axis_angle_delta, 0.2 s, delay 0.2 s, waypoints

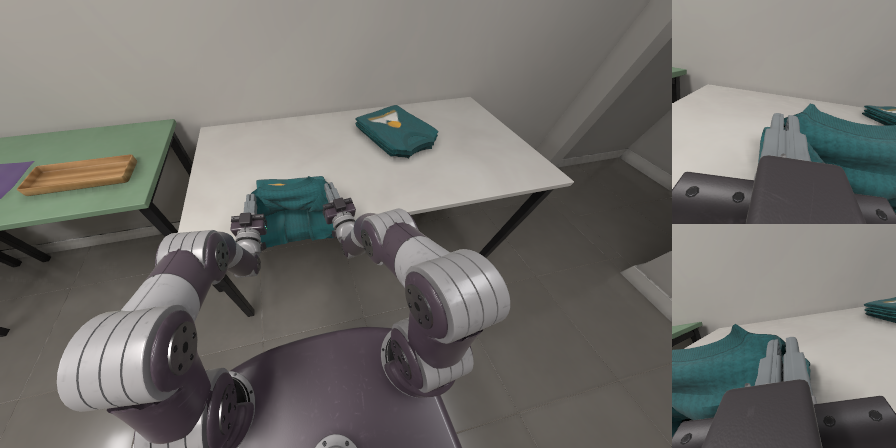R 597 -133 932, 98 10 15, 10 -99 0, 6. L 603 124 932, 98 -12 16, -12 -99 0, 3. Base. Camera 15 -17 1496, 60 -14 -79, -23 -97 0

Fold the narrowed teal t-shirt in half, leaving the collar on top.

right position: 4.5 -0.1 4.1; rotation: 0.30 0.90 -0.32 0.5; gripper: 0.2
left position: 4.5 0.2 4.1; rotation: 0.53 0.79 0.31 0.4; gripper: 0.2
base: 0.0 0.0 0.0
